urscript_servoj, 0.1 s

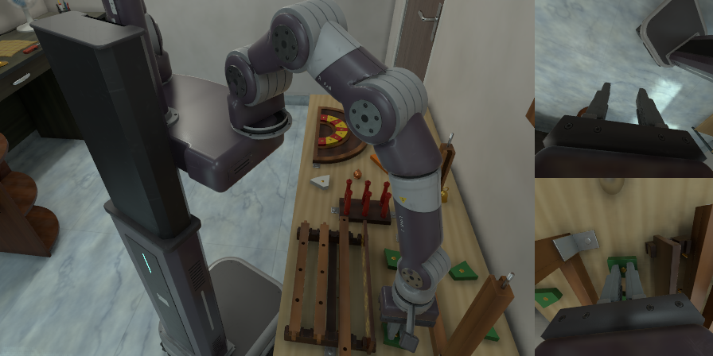R joints 101 52 49 60 0 19 -130, -19 -579 28, 0 0 -100, -47 88 0, 13. L joints 65 26 36 128 0 -10 65, 149 383 152, 0 0 -100, -76 -65 0, 47. Torso joints 799. Base. Camera -438 -603 745, 59 48 -65, 60 -80 -4
servoj([1.7702, 0.9101, 0.8494, 1.0425, -0.0001, 0.3382, -2.2635]) # right
rq_move(220) # right
servoj([1.1384, 0.4526, 0.6344, 2.2261, -0.0034, -0.1714, 1.1373]) # left
rq_move(128) # left
set_torso([0.799])
set_base([0.000, 0.000, 0.0000])

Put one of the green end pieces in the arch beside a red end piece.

servoj([1.7706, 0.9310, 0.8442, 1.0277, -0.0008, 0.3362, -2.2635]) # right
servoj([1.1377, 0.4506, 0.6353, 2.2287, -0.0023, -0.1738, 1.1368]) # left
set_base([0.000, 0.000, 0.0002])
